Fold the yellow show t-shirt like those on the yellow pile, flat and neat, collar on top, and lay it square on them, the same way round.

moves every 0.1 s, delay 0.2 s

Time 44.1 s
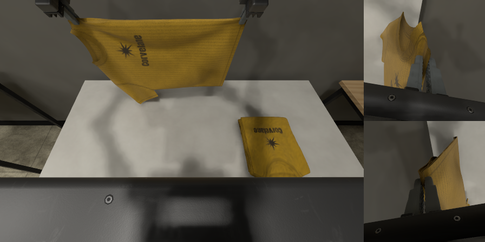C560 R556567401500588547499547412005e590504318 L399567401500588547500453588008e384510310 E500560

R500489516507500500500 L500488516507500500500
R501490517508500500500 L500489517507500500500
R501490518508500500500 L500489518507500500500e504498502
R501490518507500500500 L500490519508500500500
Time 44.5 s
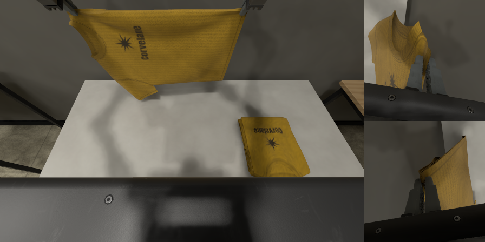C560 R556562407500583555500555417005e590504318 L398562407500583555500445583008e385510310 E500560

R501490519507500500500 L499490519508500500500
R500492520507500500500 L499492520507499500500
R500493521507500500500 L499493521507499500500
R501493522507500500500 L500494521507500501500
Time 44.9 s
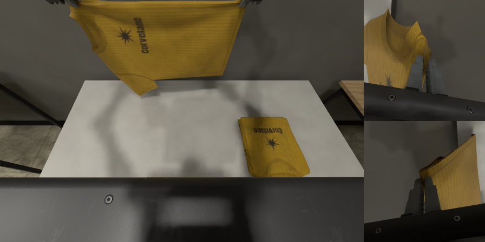C560 R556559415500578563500563422005e588505320 L398559415500577563500437577007e386511312 E500560

R502494522508500500500 L500494522508500501500
R501496520507500500500 L500495521507500500500
R500496518506500500500 L500497518506500500500
R500497515505500500500 L499497514505500500500
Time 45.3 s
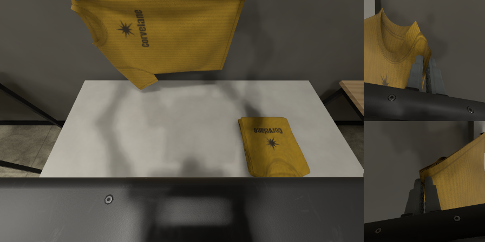C560 R556556424500571570500570429005e586508321 L398556424500571570500430571007e389513314 E500560

R501498511504500500500 L499498511504500500500
R501499505
hold
L500498499
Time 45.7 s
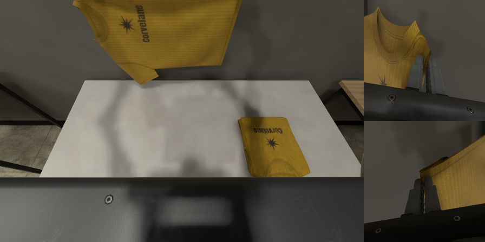C560 R556556429500567574500574433005e585510323 L398556430500567574500426567007e391515316 E500560

hold
R500499500
hold
hold
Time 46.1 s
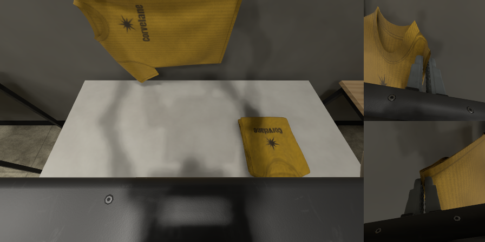C560 R556556430500567574500574433005e584510323 L398556430500567574500426567007e391515317 E500560

hold
hold
hold
hold
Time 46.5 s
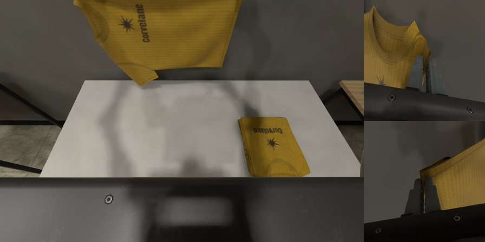C560 R556556430500567574500574433005e584510323 L398556430500567574500426567007e391515316 E500560

hold
hold
hold
hold
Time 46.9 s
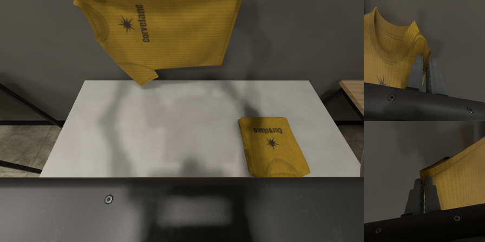C560 R556556430500567574500574433005e584510323 L398556430500567574500426567007e391515316 E500560

hold
hold
hold
hold
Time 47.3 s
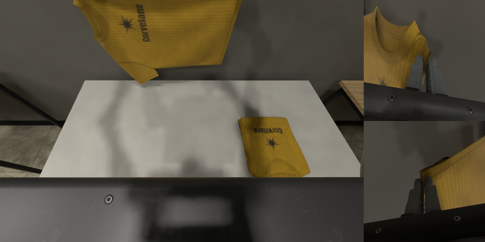C560 R556556430500567574500574433005e584510323 L398556430500567574500426567007e391515316 E500560

hold
hold
hold
hold
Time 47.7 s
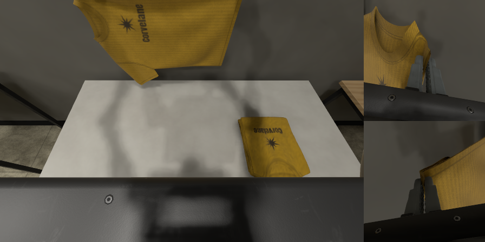C560 R556556430500567574500574433005e584510323 L398556430500567574500426567007e391515316 E500560

hold
hold
hold
hold
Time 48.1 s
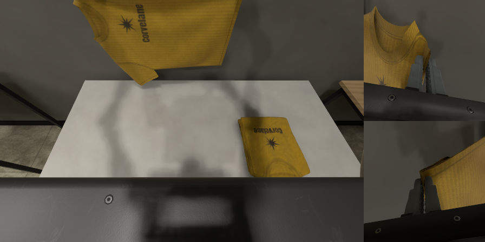C560 R556556430500567574500574433005e584510323 L398556430500567574500426567007e391515316 E500560

hold
hold
hold
hold
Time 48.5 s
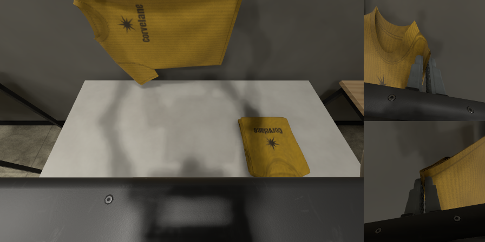C560 R556556430500567574500574433005e584510323 L398556430500567574500426567007e391515316 E500560

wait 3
R500502499 L500503500
R500506498 L500506499
R501512497 L500511497
R501515496 L500515495
R501518494e508504499 L499518494
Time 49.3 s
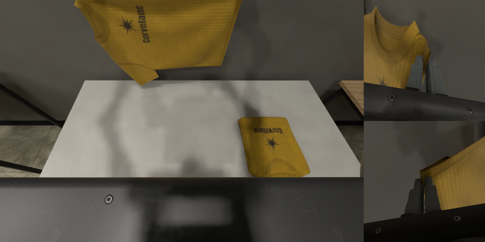C560 R556559429500567574500574433005e585511323 L398559429500567574500426567007e390516316 E500560

R500518492 L500518492
R500519489 L499519489
R500519486499500500500 L500520486499500500500e485504492
R500521481498500499500 L500521481498500500500
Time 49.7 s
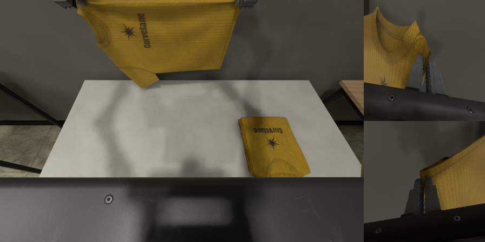C560 R556566426500567574500574433005e589512322 L398566426500567574500426567007e385519314 E500560

R501522477497500500500 L500522477497500500500
R501524472497500500500 L499523472497500500500
R500523470497500500500 L500523470497500500500
R500524469497500500500 L500523469497500500500
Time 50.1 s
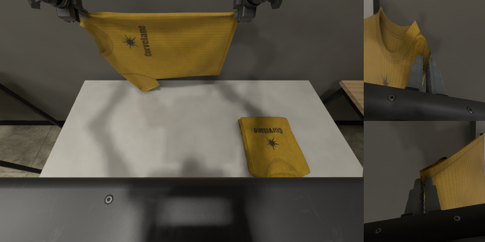C560 R556574418500569572500572431005e596514321 L398574418500569572500428569007e377521310 E500560

R500524470497500500500 L500525470497500500500
R501525471497500500500e510503497 L500525471497500500500
R501525472496500500500 L500525472497500500500
R501525472496500500500 L499525472496500500500
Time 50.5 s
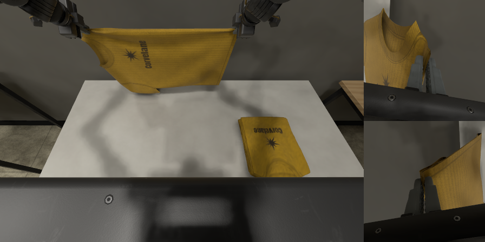C560 R556585405500572569500569428005e602517320 L398585405500572569500431572007e369525304 E500560

R500526472496500500500 L499526472496500500500e488506489
R500526472496500500500 L500526471496500500500e489504489
R501526472496501500500 L500526471496500500500e489508490
R501526471496500499500 L500525471496500500500e489510490
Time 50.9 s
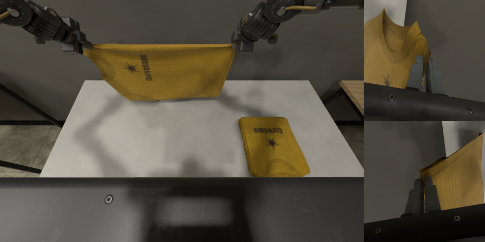C560 R556594395500575566500566425005e605519319 L398595395500575566500434575007e364528299 E500560

R500526471496500499500 L500526472496500500500e490511491
R500526471496500500500 L499526471496500500500e490509490
R500526472496500500500 L499526472496500500500
R500526472496500500500 L500526472496500500500
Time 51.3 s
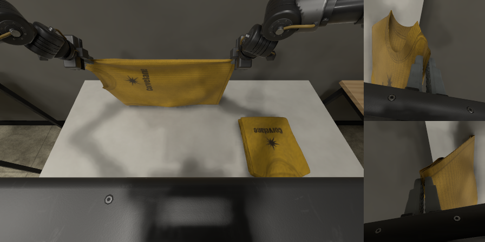C560 R556606382500579561500561421005e607523319 L398606382500579561500439579007e360532295 E500560

R500525473496500500500 L501525473497500500500
R501526473497500500500 L500525473497500500500
R501525473497500500500 L499525473496500500500
R500524473497500500500e498509503 L499524474496500500500
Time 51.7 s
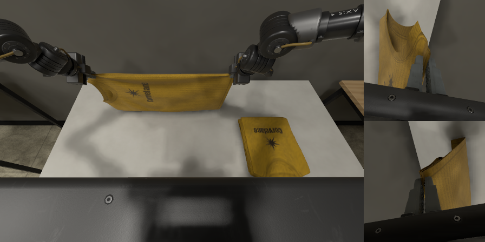C560 R556615373500581558500558419005e608528320 L398615373500581558500442581007e356536292 E500560

R500524474496500500500 L500524474497500500500
R500524474496500500500 L500524474497500500500
R500524475497500500500 L500524474497500500500e496506495
R500522477497500500500 L500521477497500500500e496507495
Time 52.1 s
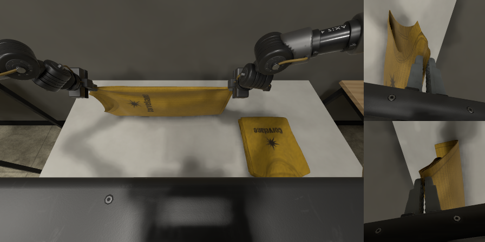C560 R556625362500584554500554416005e608532321 L398625362500584554500446584007e354541289 E500560

R501520479497500499500 L500519479497500500500e496508495
R501515484 L500515484e497507496
R500511488498500500500 L500511488498500500500
R500506494 L500506494
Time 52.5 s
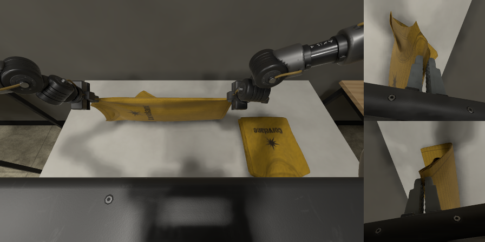C560 R556633354500586551500551414005e607537322 L398633354500586551500449586007e352544287 E500560

hold
L500500499
hold
hold
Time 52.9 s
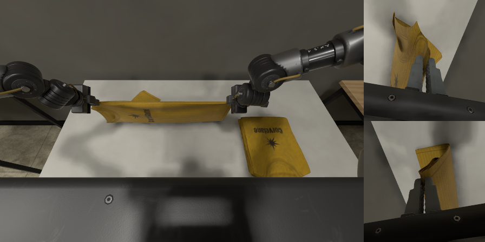C560 R556634352500586550500550414005e607538322 L398634352500586550500450586007e352544286 E500560

hold
hold
hold
hold
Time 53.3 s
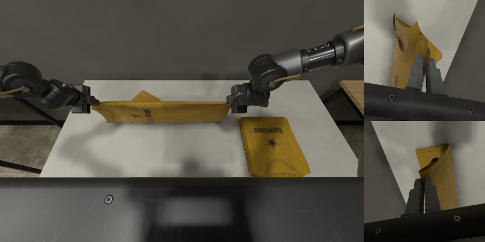C560 R556634352500586550500550414005e607538322 L398634352500586550500450586007e352544286 E500560

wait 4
R500500499 L500500499
R500504494 L500505495
R501510488 L500510489
R501517480 L499517480499500500500
R500522476499500500500e498523502 L499521475e493518485
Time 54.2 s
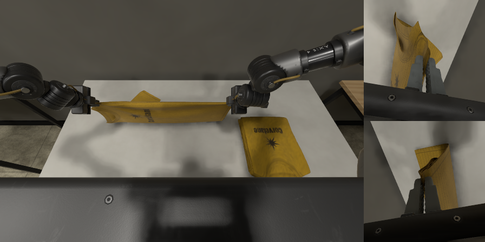C560 R556636350500586550500550414005e607540322 L398636350500587550500450587007e352545285 E500560

R499524473e500531502 L499524472
R500524473499500500500 L500524472499500500500
R500524472 L500524473
R501524474499500500500 L500523474499500500500
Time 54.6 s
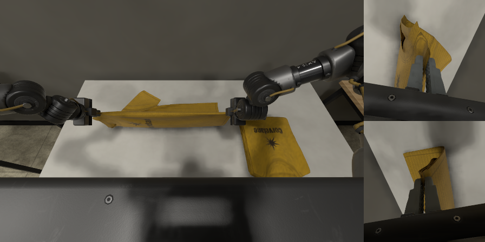C560 R556645340500587549500549413005e607550323 L398645340500587549500451587007e349552280 E500560

R500524474 L500524474
R500524474e497533497 L500524474499500500500
R500523475499500499500e497534496 L499523475e495517486
R501523475e495531496 L500522475e496518485
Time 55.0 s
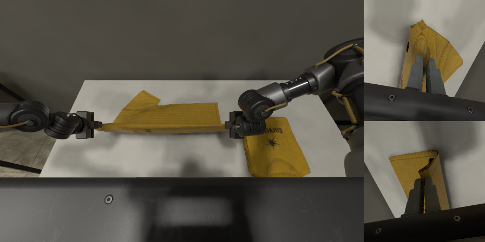C560 R556655330500587549500549413005e604561323 L398655330500588548500452588007e347557276 E500560

R501523476e491527498 L500522475
R500523476501500500500e489527498 L500522476501500500500
R500523476 L499523476
R500524476501501500500 L500524476501500500500
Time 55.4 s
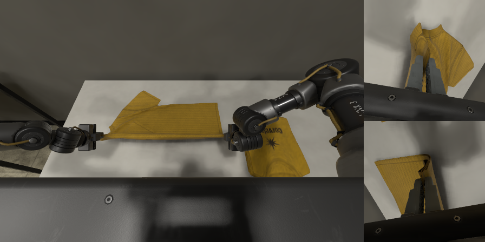C560 R556664320500588548500548412005e602573321 L398664320500588548500452588007e346564270 E500560

R501524477501501500500 L500523476502500500500
R500522478502500500500e493534488 L500522477e500520486
R501521478e502537481 L500521478502500500500
R501519479501500500500e509537476 L500519480
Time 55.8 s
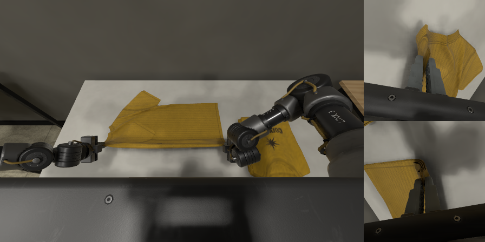C560 R556675310500587550500550413005e597586318 L398675310499587549500451587007e346571265 E500560

R502517481501500500500e512531475 L500516482502500500500
R501515483502500500500e508522482 L500514483502500500500
R500513484502500500500e501513490 L500513484502500500500
R500512485502500500500 L500512485502500500500
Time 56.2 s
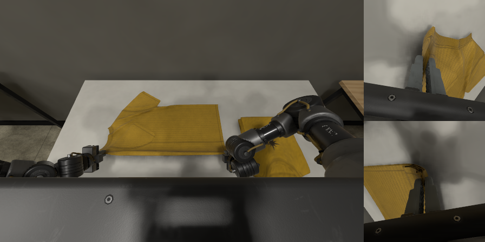C560 R556680303500586551500551414005e600598310 L398680303500586551500449586007e347577263 E500560

R500510486502500500500 L499511486502500500500e502514489
R500509487 L500509487502500500500e502513488
R501508489501500500500 L500507489
R501506491502500500500 L501505491502500500500
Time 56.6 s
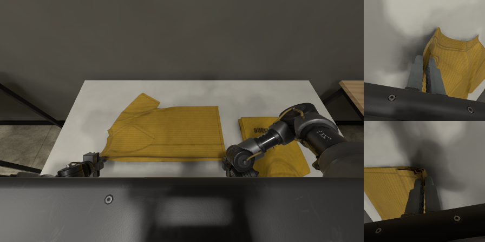C560 R556685298500585553500553415005e599603307 L398685298500585553500447585007e348583259 E500560

R501504493 L500505494
R500502496 L500503495
R500501497
hold
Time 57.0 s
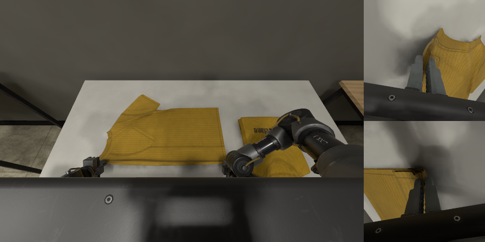C560 R556687295500584555500555416005e598606305 L398687295500584555500445584007e349585258 E500560

hold
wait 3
R500500500500500500521 L500500500500500500519
hold
hold
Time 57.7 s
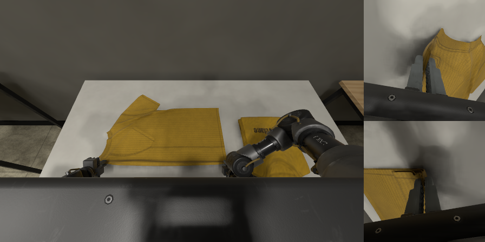C560 R556687295500584555500555416005e598606305 L398687295500584555500445584007e349586258 E500560

hold
R500500499 L500500499
R500499495 L500499495
R500498491 L500498491
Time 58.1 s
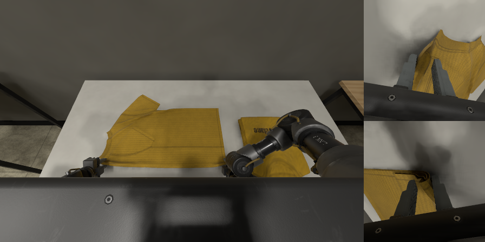C560 R556687295500584555500555416026e598606304 L398687295500584555500445584026e349586258 E500560

R501496488 L500495487
R501493487500500500503 L500493486
R500490489 L500490489
R500489491 L500489493500500500503
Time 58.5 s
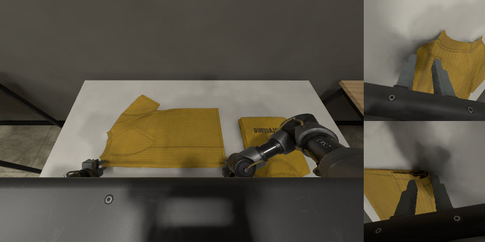C560 R556686291500584555500555416026e604609299 L398686291500584554500446584026e349585255 E500560

R500488495 L500488496
R500486498500500500503 L500487498500500500506
R499484502 L500484502
R500481506499500500504 L501481505499500500504
